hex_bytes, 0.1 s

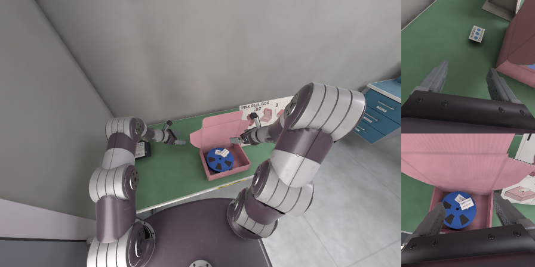R 208 555 447, -34 76 56, 85 -1 53, 94. L -128 693 545, 65 63 42, 55 0 -84, 77. Base. Head -12 50. Camera 819, 0 77 64, 100 0 0

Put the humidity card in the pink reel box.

80080080080080080000086E7FB8C37E581C81E2DD800800800800800
